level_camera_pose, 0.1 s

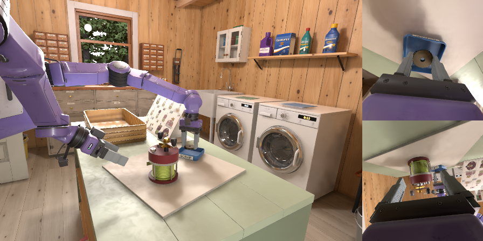R -196 274 628, 70 56 44, -53 0 85, 94. L 53 330 899, 0 100 0, -92 0 40, 48. Base. Camera 394, 1 23 97, 100 -4 0
R451569407570556544447500585094 L513583475500600500408500540048 B500500500

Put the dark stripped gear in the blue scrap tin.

L513584475500600500408500540038
